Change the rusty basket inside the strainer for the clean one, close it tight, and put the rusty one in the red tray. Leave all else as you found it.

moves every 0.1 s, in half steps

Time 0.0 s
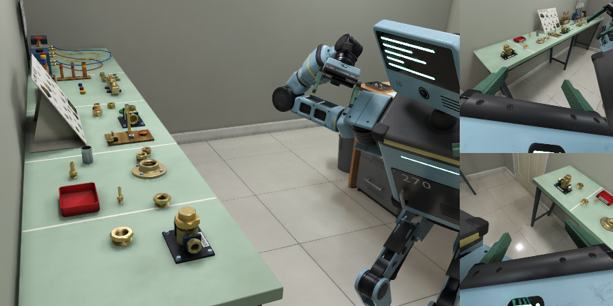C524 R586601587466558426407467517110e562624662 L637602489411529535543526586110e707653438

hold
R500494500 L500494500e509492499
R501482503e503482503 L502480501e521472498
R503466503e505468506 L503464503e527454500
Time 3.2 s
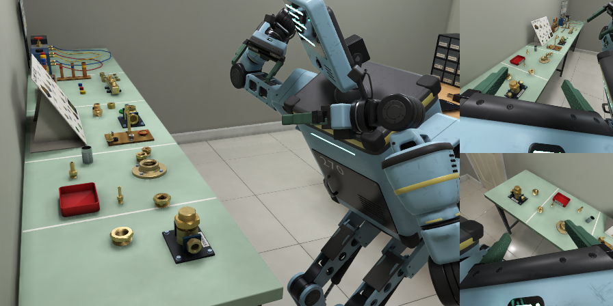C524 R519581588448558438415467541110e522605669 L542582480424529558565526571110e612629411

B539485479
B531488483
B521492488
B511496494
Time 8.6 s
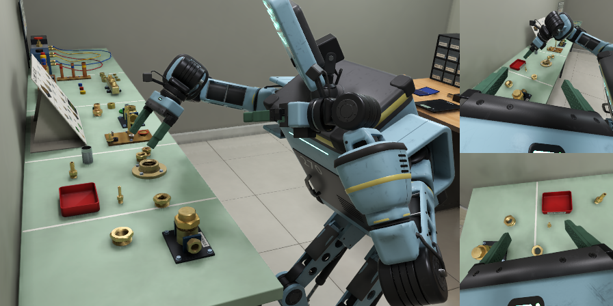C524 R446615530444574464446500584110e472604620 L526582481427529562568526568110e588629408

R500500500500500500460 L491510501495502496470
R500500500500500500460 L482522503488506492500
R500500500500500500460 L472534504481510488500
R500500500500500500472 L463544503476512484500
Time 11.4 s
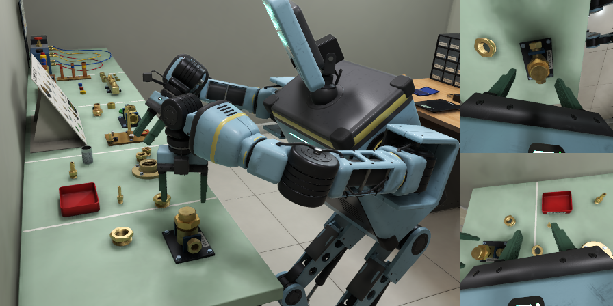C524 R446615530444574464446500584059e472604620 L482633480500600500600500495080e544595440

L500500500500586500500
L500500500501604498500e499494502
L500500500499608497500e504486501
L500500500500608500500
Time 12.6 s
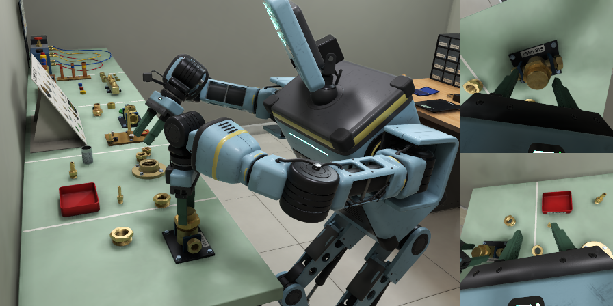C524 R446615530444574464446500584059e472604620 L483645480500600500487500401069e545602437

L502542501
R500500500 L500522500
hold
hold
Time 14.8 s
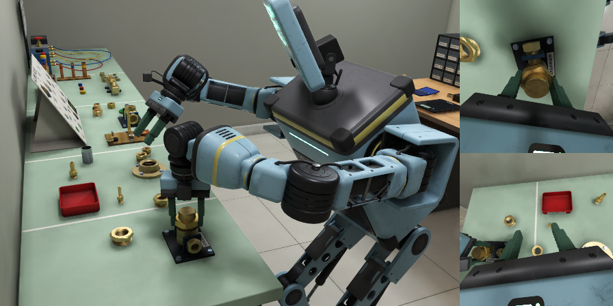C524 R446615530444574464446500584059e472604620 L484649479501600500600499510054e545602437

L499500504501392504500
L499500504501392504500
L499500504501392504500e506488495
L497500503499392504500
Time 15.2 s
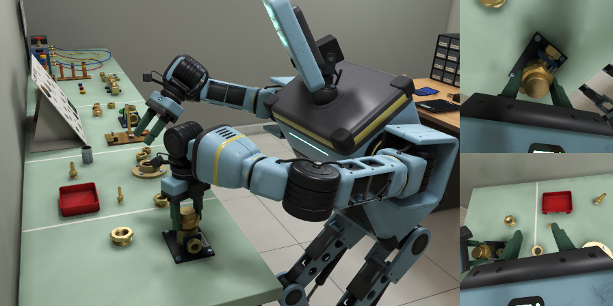C524 R446615530444574464446500584059e472604620 L484649480501600501563498578054e546601437

L497500503497392503500
L497500501497392503500
L497500501497392503500
L497500501497392503500
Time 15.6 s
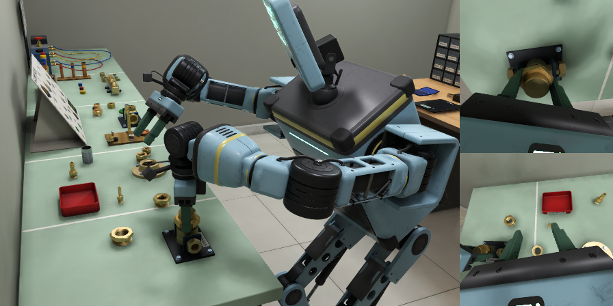C524 R446615530444574464446500584059e472604620 L484649480501600501488499599054e546600436

L497500501497392503500
L497500501497392501500
L497500501497390501500e501484504
L497500501497392501500
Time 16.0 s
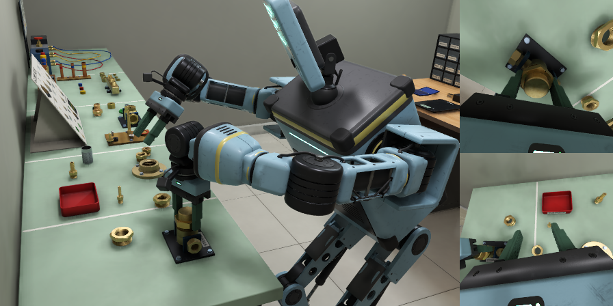C524 R446615530444574464446500584059e472604620 L484649480500600501420499560054e546598436

L498500499498392499500
L498500499500392500500
L498500499499390502500
L498500499499398502500
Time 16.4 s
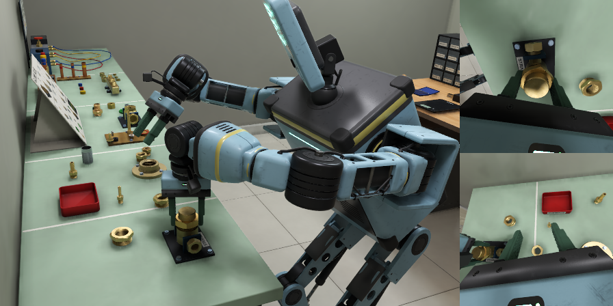C524 R446615530444574464446500584059e472604620 L484649480500600500401500484054e546596437

L498500499499434502500
L498500499499470502515
hold
hold
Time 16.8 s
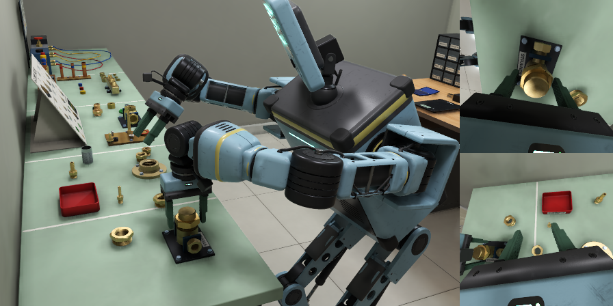C524 R446615530444574464446500584059e472604620 L483649480500600500407500463069e546596437

hold
L502500501500508500500
L502500501500546500500e500496500
L500500500499588497500
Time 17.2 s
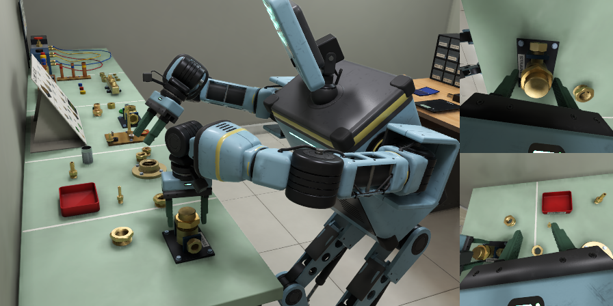C524 R446615530444574464446500584059e472604620 L483648480500600500401500486069e547595437

L500500500499608497500
L499502502501612498500
L500500500500612500500
L500500500500610500500
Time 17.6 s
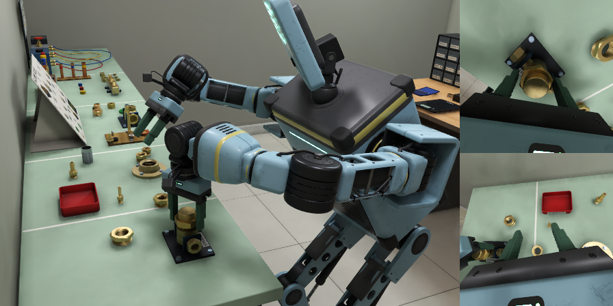C524 R446615530444574464446500584059e472604620 L483649480500600500423500564069e546598437

L500500500501610498500
L500500500499612497500
L500500500500612500500
L500500500500610500500
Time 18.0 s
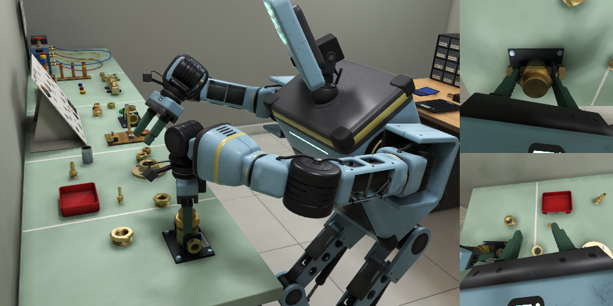C524 R446615530444574464446500584059e472604620 L483649480500600500495500600069e546600437

L500500500500610500500
L499500502501612498500
L500500500499612497500
L500500500498610499500
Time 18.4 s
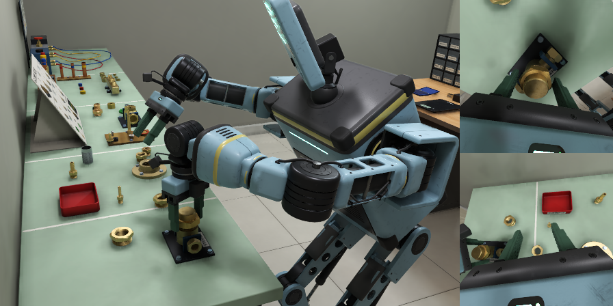C524 R446615530444574464446500584059e472604620 L483649480500600500571500571069e546602437

L500500500500612500500
L500500500501612498500
L500500500501612498500
L500500500500612500500e497498501
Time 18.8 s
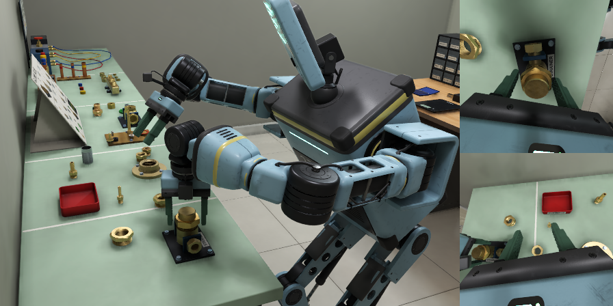C524 R446615530444574464446500584059e472604620 L483649480500600500600500495069e545603437

L500500500500612500500
L500500500498612499500
L500502500499612497500
L500500500501610498500
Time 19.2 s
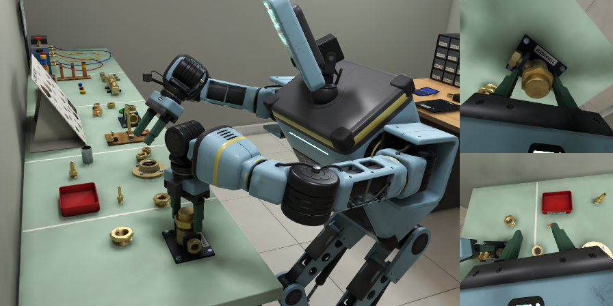C524 R446615530444574464446500584059e472604620 L483649480500600500563500422069e545603437

L500500500501612498500
L500500500500608500500
L500500500500590500500
L500500500498568499500
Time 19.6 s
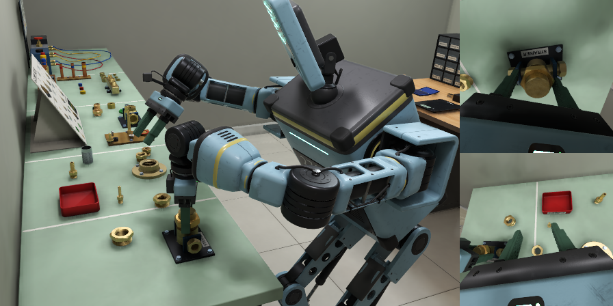C524 R446615530444574464446500584059e472604620 L483649480500600500496500400069e545605436

L500500500498538499500
hold
hold
L500500500500498500471
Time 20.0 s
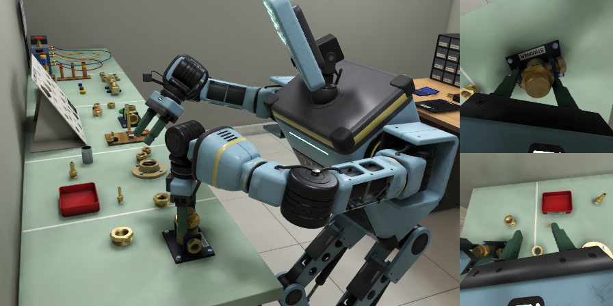C524 R446615530444574464446500584059e472604620 L483649480500600500485500401069e545605437

hold
hold
hold
hold
hold
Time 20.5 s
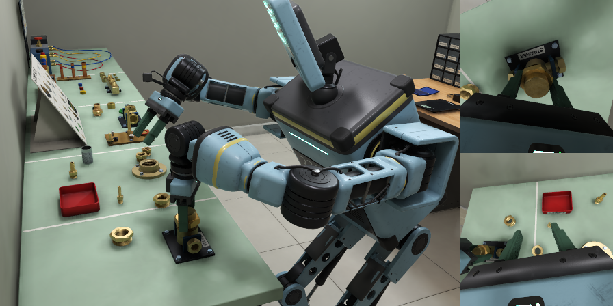C524 R446615530444574464446500584059e472604620 L483649480500600500486500401054e545605437

L501500503502456501500
L501500503502412501500
L501500503502394501500e500494500
L501500503502392501500
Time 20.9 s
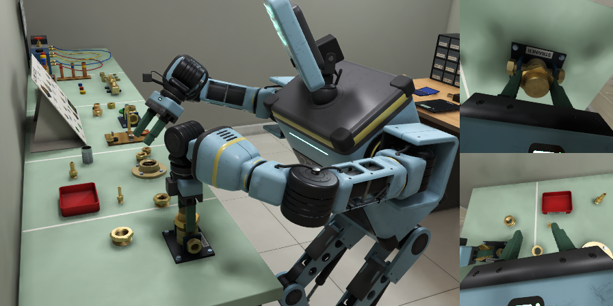C524 R446615530444574464446500584059e472604620 L483649480500600500545499411054e545604437

L501500504501392503500
L501500504501392503500
L501500504501392503500
L499500504501394503500e503492499
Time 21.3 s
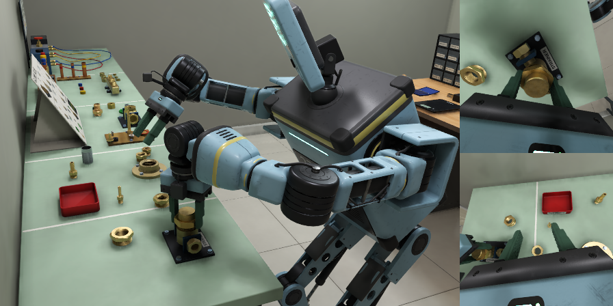C524 R446615530444574464446500584059e472604620 L483649479501600499596499470054e545604437

L499500504501392503500
L499500504501392504500
L499500504501392504500
L499500504499392504500
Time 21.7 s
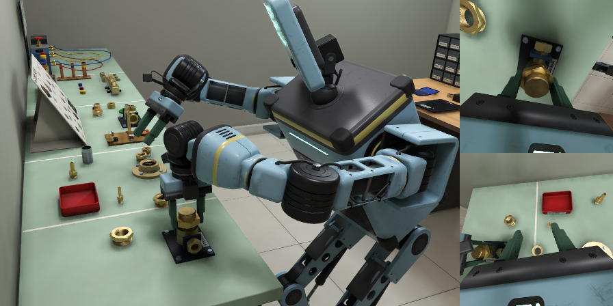C524 R446615530444574464446500584059e472604620 L484649480501600500588499548054e545602437

L499500504499392504500e503490499
L497500503499392504500
L497500503499392504500
L497500501497392503500
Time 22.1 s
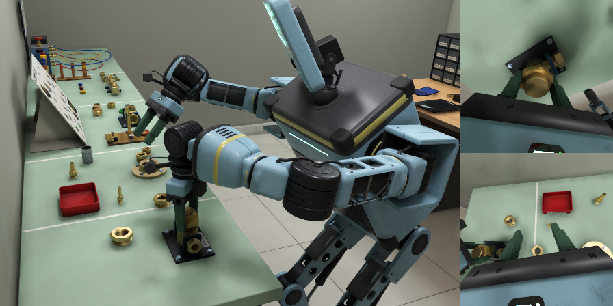C524 R446615530444574464446500584059e472604620 L484648480501600501527498596054e546601437

L497500501497392503500
L497500501497392503500e501484504
L497500501497392503500
L497500501497392501500
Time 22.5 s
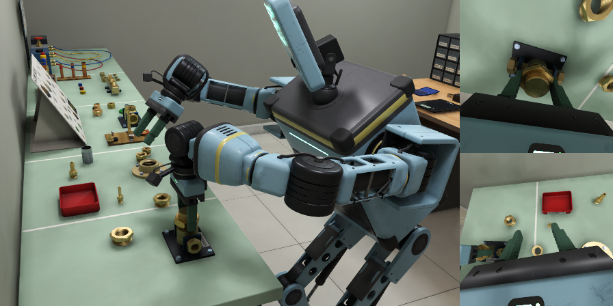C524 R446615530444574464446500584059e472604620 L484648480500600501449499586054e546599436

L497500501497392501500
L497500501497394501500
L498500499497392501500
L498500499499392502500
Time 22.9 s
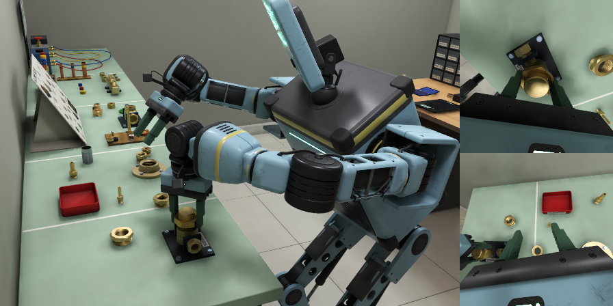C524 R446615530444574464446500584059e472604620 L484648480500600500403500524054e546597437

L498500499499392502500e498484506
L498500499499400502500
L498500499499432502500
L498500499499470502515
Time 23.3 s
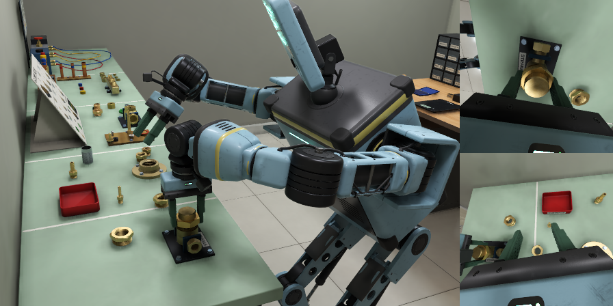C524 R446615530444574464446500584059e472604620 L483648480501600500406501465055e547595437

hold
L500500500
L500500500500500500500
L500500500500508500500
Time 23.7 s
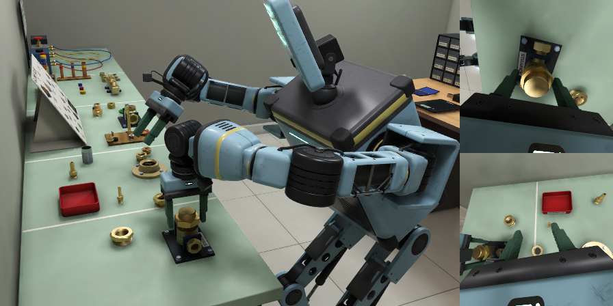C524 R446615530444574464446500584059e472604620 L483648480500600500407500464069e547595437

L500500500500546500500
L500500500500588500500
L500500500499608497500
L502500501499610497500
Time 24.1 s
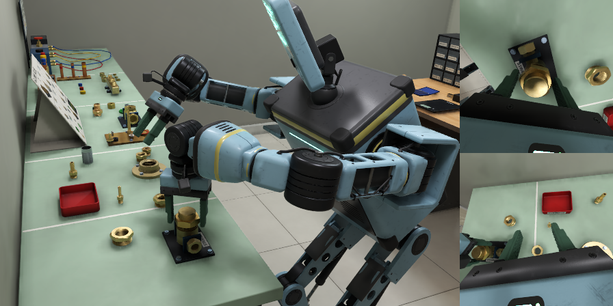C524 R446615530444574464446500584059e472604620 L483648480500600500404500527069e546597437

L500500500500610500500
L500500500500612500500
L500500500501612498500
L499500502499612497500
